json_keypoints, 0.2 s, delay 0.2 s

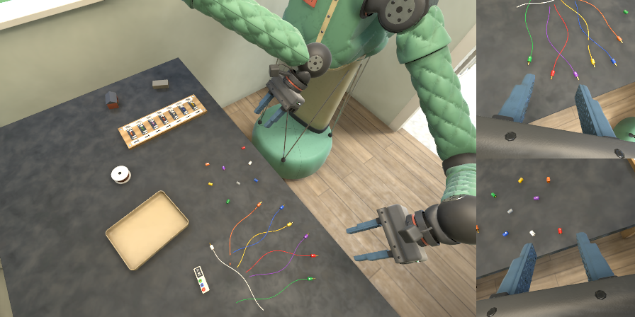R 576 151 137, 61 -19 -77, -29 -96 0, 50. L 695 557 139, 50 -42 -76, -64 -77 0, 50. Camera 998 452 742, -37 -35 -86, -72 70 3
{"right": {"points": [502.3, 173.8, 229.6, 586.0, 185.0, 137.4, 565.6, 117.8, 137.5]}, "left": {"points": [634.9, 607.6, 229.8, 672.6, 530.3, 139.1, 717.9, 584.3, 139.3]}}

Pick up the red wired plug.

{"right": {"points": [510.9, 170.9, 213.0, 591.8, 172.9, 120.7, 576.9, 123.9, 120.8]}, "left": {"points": [642.6, 601.0, 213.3, 685.8, 530.5, 122.6, 719.2, 569.6, 122.7]}}
